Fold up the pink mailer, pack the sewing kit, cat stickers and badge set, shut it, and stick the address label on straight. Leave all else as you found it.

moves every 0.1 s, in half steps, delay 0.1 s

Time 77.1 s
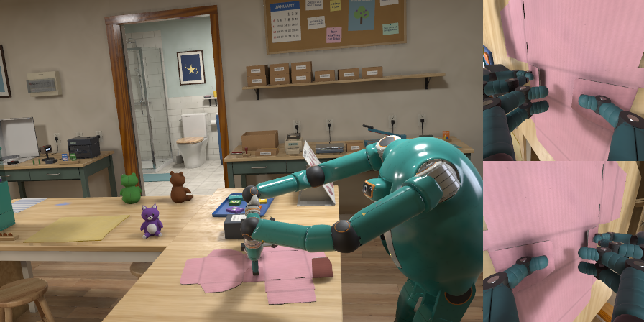C512 R497672656499576436499436424041t500470631i512527630m488528631e566621723 L497673634501577564499564423040t500530631i512472630m488472631e563625562

R500478518518500500500e493466513 L500476482482500500500t500502500
R502452533531500499500t500499499e486438516 L498452467469500501500t500501500
R501436540538500500500t500501499 L500436462464500501500t500499499
R509444543538500498500t500503499 L510444459463500499500t500498499
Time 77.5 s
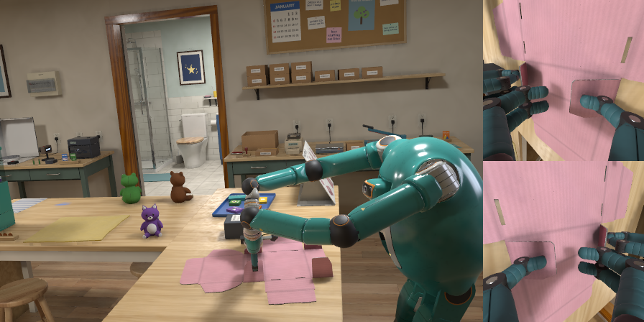C512 R497665661498585448500448415043t500468630i512527630m488528631e565615725 L497666630500585552499552415042t500532630i512472630m488472631e561620561

R529456550533500498500 L527456449466500500500
R548468561529500498500 L544468438470500500500t500498500
R562480571524500499500 L559480428475500500500t500499500
R568492577522500499500 L565494418478500498500e531480422
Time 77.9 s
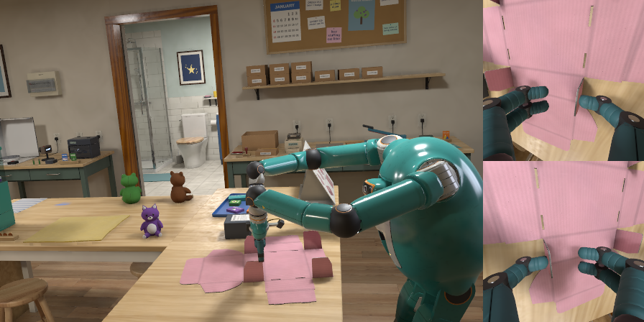C512 R503657672499594467499467406040t500470630i512527630m488528631e565604732 L502657619500595533499533405041t500530630i512472630m488472631e561610554

R561508585520500499500 L559508410481502499500
R550520591517500498500e543488568 L548518407484502499500
R545526594514500497500e544490563 L540526404486500499500
R542528596514500497500e546494557 L537528403486500499500
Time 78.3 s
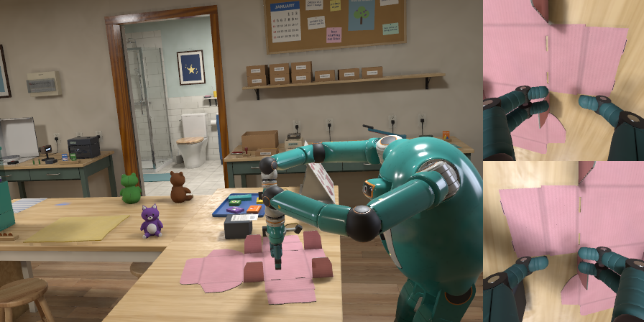C512 R517658693498599483499483401040t500471630i512527630m488528631e574601749 L516659597499599517499517401040t500529630i512472630m488472631e569607538

R541528594514500497500e548494552 L535528404486500499500
R537526582512500498500 L532526415487500498500
R521514548 L519514451492500498500
R506506515 L506506486
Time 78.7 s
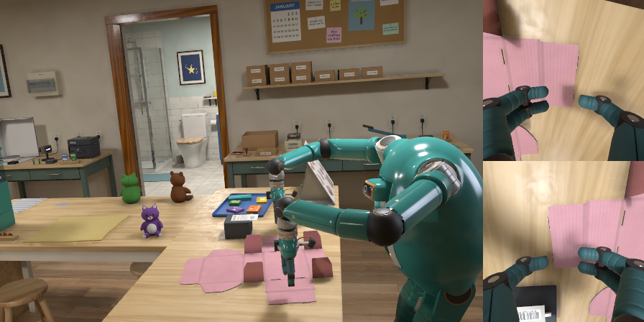C512 R525664712499600492498492400040t500471630i512527630m488528631e584599760 L523664578500600508499508400040t500529630i512472630m488472631e579606525

hold
hold
R499546498 L499546503
R498588496 L500588504
